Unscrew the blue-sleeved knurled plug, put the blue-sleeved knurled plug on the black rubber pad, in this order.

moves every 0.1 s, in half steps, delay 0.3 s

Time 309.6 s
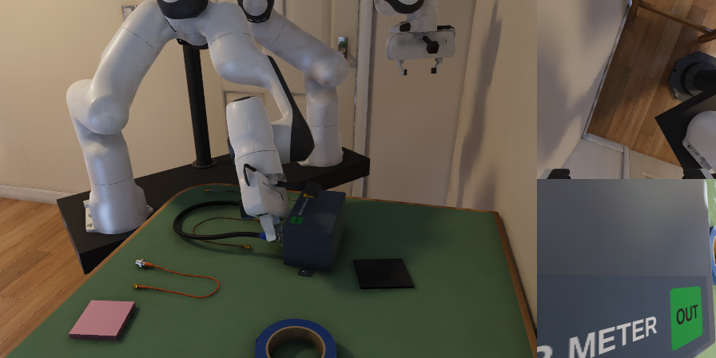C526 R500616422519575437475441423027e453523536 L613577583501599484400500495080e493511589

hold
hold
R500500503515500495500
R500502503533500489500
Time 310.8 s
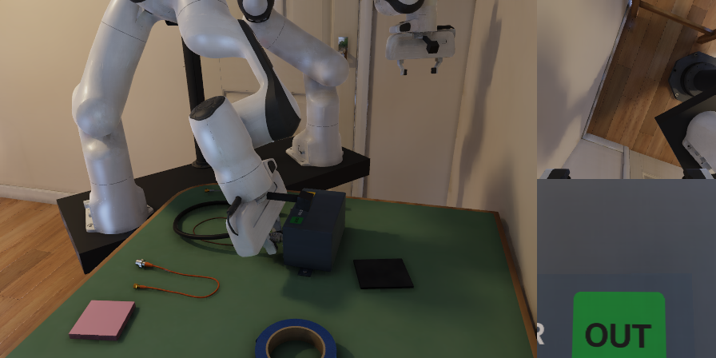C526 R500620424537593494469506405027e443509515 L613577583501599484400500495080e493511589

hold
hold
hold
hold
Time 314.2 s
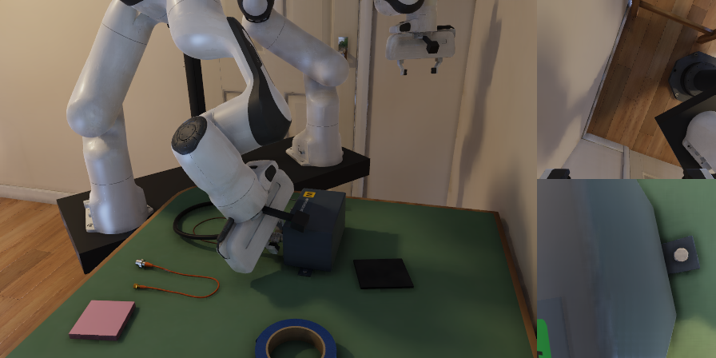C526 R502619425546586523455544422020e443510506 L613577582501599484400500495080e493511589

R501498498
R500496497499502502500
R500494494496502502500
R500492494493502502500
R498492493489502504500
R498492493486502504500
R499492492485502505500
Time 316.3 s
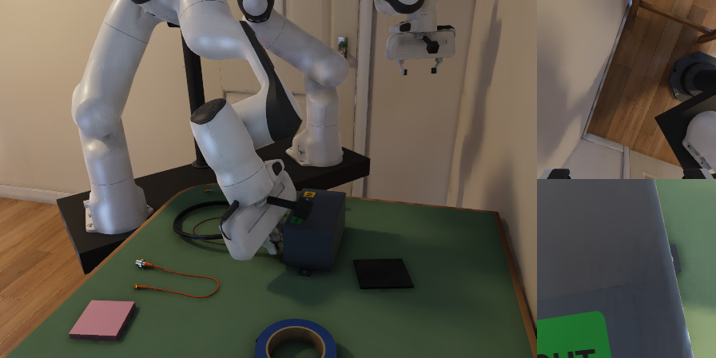C526 R501620424537593497453516413019e444510515 L613577582501599484400500495080e493511589

R498474490487500502500
R499474492487502502500
R499474492487502502500
R498474493487502502500
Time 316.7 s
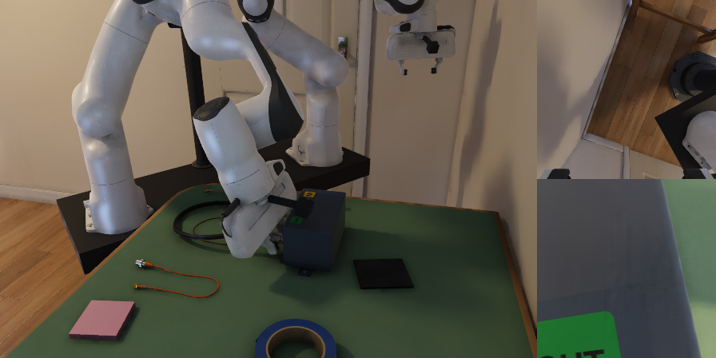C526 R501620424535593492453511413019e445510517 L613577582501599484400500495080e493511589

R498474493486502504500
R498474493486502504500
hold
R500474494496502499500
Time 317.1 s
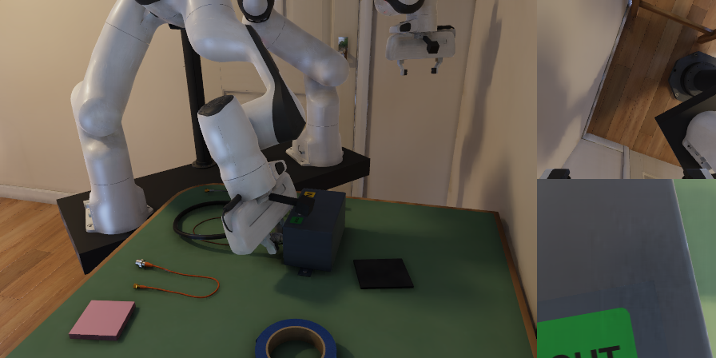C526 R501620423533593486452503412019e445511519 L613577582501599484400500495080e493511589

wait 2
R500480497
R500488497497502500510
R501494498497502500508
R500498500
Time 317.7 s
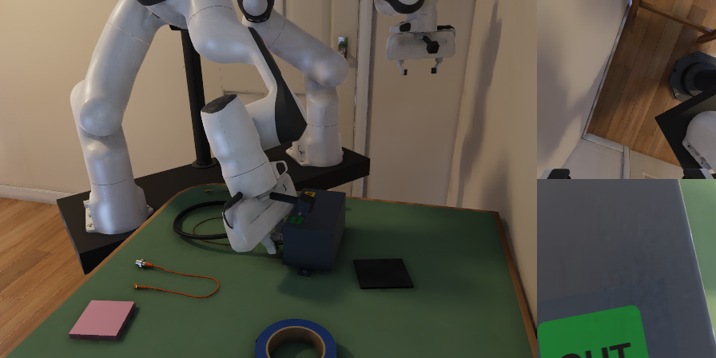C526 R501620423532593482452499412019e446512521 L613577582501599484400500495080e493511589

R500500500
R502500501503500500500
R500500506511492496500
R498494506522486493500
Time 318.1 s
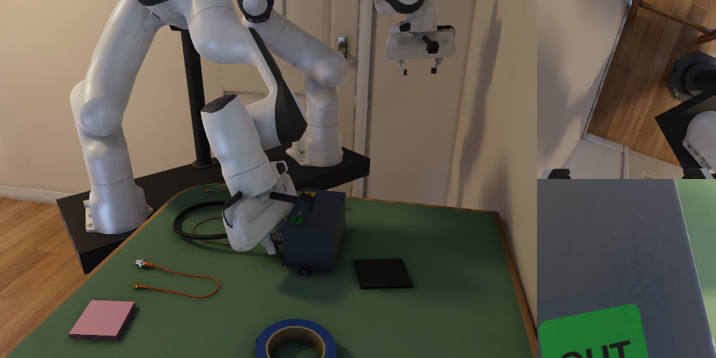C526 R501620423532592480452498412027e446512521 L613577582501599484400500495080e493511589

R496490505530482489500
R497486503530478487473
R497488503526482488500
R497492503518488492500
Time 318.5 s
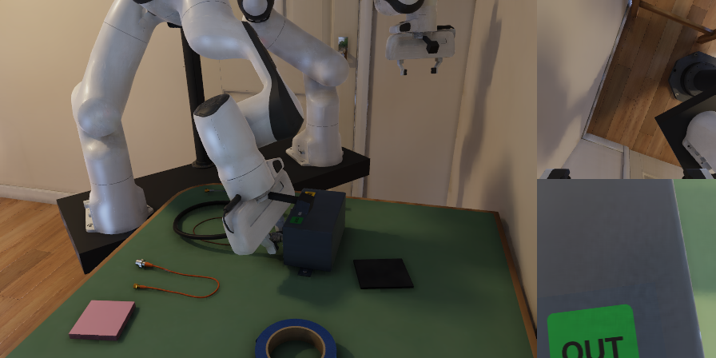C526 R501619423537593493458510410027e444510518 L613577583501599484400500495080e493511589

R499496502501494498500
R497498500483500504500
R496500499467500511500e497496531
R496500499458500514500
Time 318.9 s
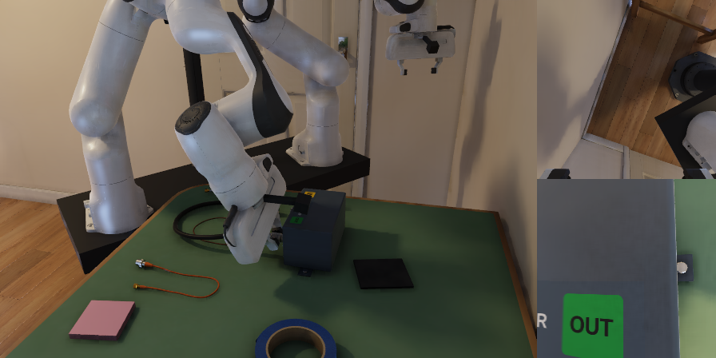C526 R501617424543589512471527408019e441508509 L613577582501599484400500495080e493511589

R497500497452500516500
R497500497447500518500
R497498497450500518500
R497498497454500516510
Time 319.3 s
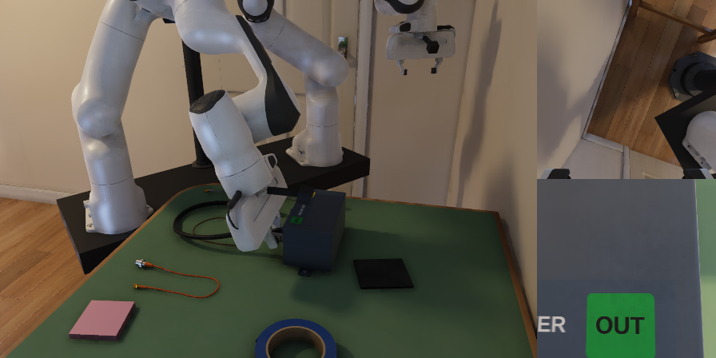C526 R501617423536593488469500405019e441507516 L613577582501599484400500495080e493511589

R496498499463500513508
R496498499474500509500
R497498500488500505500
hold
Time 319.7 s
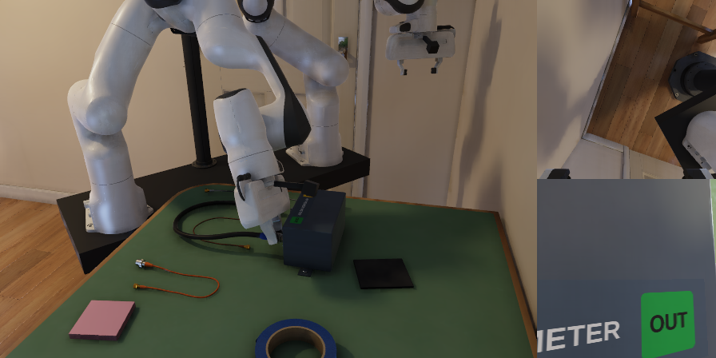C526 R501617423525585454471461412019e448515529 L613577582501599484400500495080e493511589

hold
hold
hold
hold
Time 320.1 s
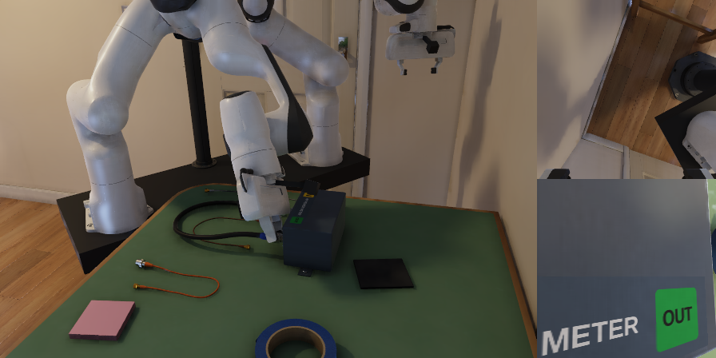C526 R500616423522582447473453416027e450519533 L613577583501599484400500495080e493511589

hold
R500502500507500498500
R502502501533500489500
R502502501562500480500
R499502502580500474500e449440403
R500498506586500471500
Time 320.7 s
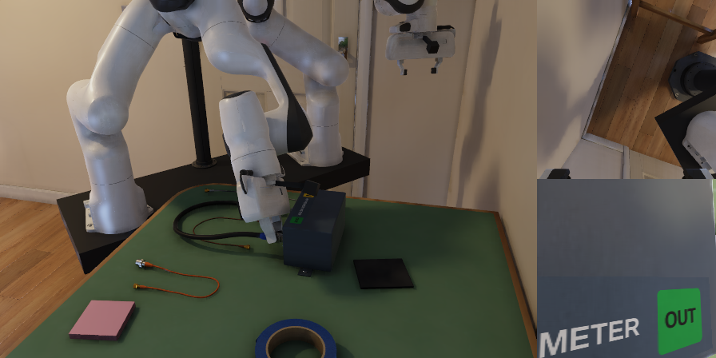C526 R500617423524585452472459413027e450518532 L613577583501599484400500495080e493511589

R500494506583500471500
R502492507576498473473
R500494503561498479500
R499496502542500486500 L500500500
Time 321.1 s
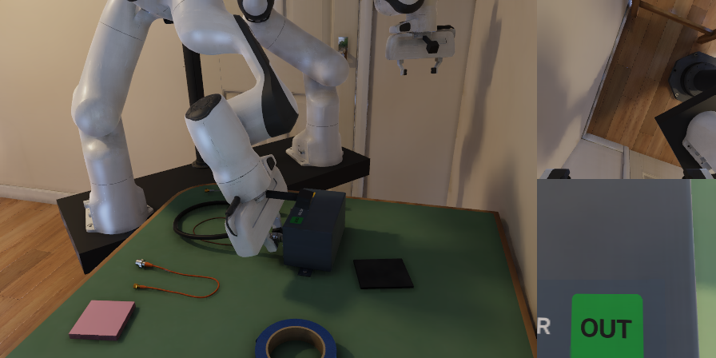C526 R501617424541591506469520407027e441508514 L613577583501599484400500495080e493511589

R500498503508500497500
R500502500474500509500
R501502498447500518500e484478558
R500504497432500523500
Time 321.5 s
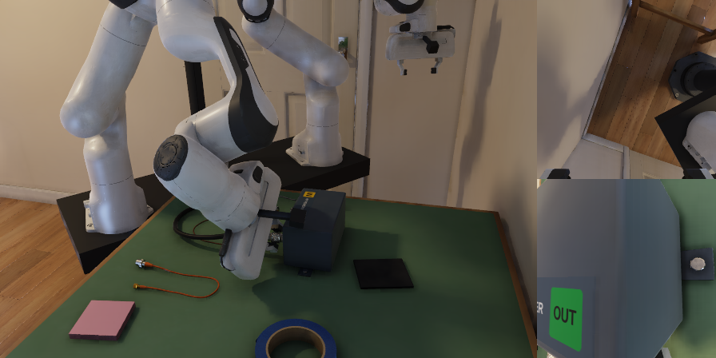C526 R501617424552576539475557422027e442510499 L613577582501599484400500495080e493511589

R500504494421500527500
R500502494414500529500
R500502494415500527500
R500500494425498525510
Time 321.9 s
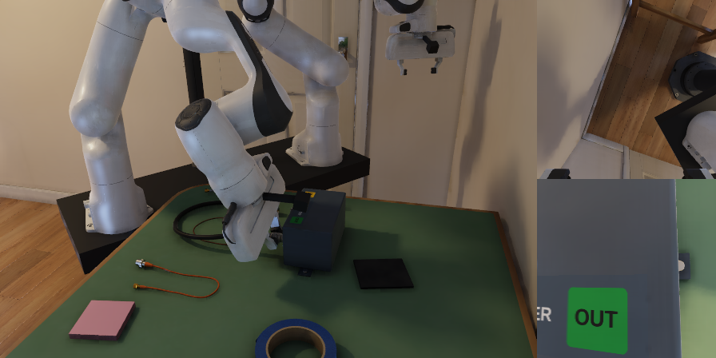C526 R500617424540592503469516406019e440507510 L613577583501599484400500495080e493511589

R501500496443498520508
R501500496461500514500e530546536
R501502498495500503500e503506503
R499502502526500491500e480466472
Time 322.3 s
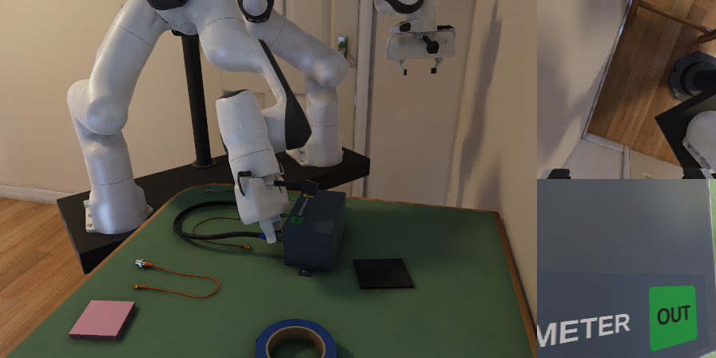C526 R500617423523582448473454416019e449516530 L613577583501599484400500495080e493511589

R497500500553500482500
R502502504569498478500
R502502504580500474500
R502500507587500473500
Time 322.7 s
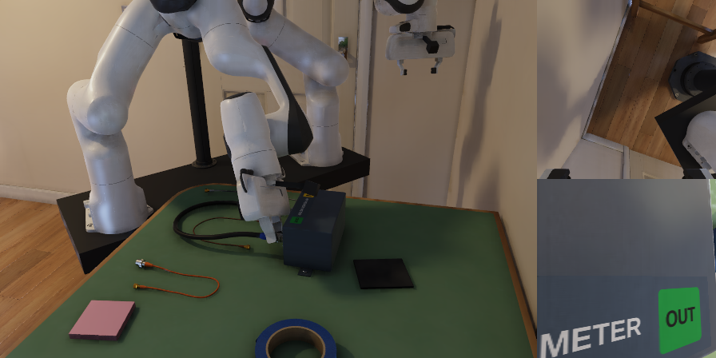C526 R500617423524584451472457414027e450518532 L613577583501599484400500495080e493511589

R500494506583500471500
R499492504575500475473
R500494503561498479500
R500496500542498486500
